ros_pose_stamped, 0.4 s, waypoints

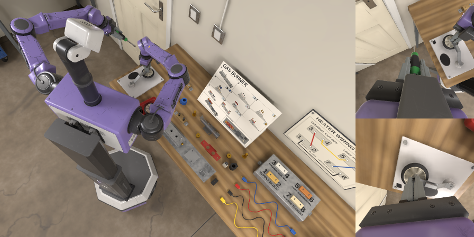R 539 26 77, 1 -1 -100, -100 -4 0, 7. L 602 239 211, 40 -42 -82, -85 -50 -15, 25. Base. Camera -274 -451 1250, 44 13 -89, 40 -92 7
right_pose: {position: {x: 0.5387, y: 0.0258, z: 0.0766}, orientation: {x: 0.721, y: -0.693, z: 0.004, w: 0.000}}
right_gripper: {position: 0.0066}
left_pose: {position: {x: 0.6022, y: 0.2391, z: 0.2112}, orientation: {x: 0.816, y: -0.493, z: 0.292, w: 0.082}}
left_gripper: {position: 0.0250}
base: {forward: 0.0000, left: 0.0000, turn_left: 0.000}

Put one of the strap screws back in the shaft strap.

right_pose: {position: {x: 0.5386, y: 0.0259, z: 0.0763}, orientation: {x: 0.466, y: -0.885, z: 0.002, w: -0.001}}
right_gripper: {position: 0.0039}
left_pose: {position: {x: 0.6019, y: 0.2393, z: 0.2116}, orientation: {x: 0.815, y: -0.493, z: 0.293, w: 0.081}}
left_gripper: {position: 0.0090}
base: {forward: -0.0001, left: 0.0000, turn_left: 0.000}
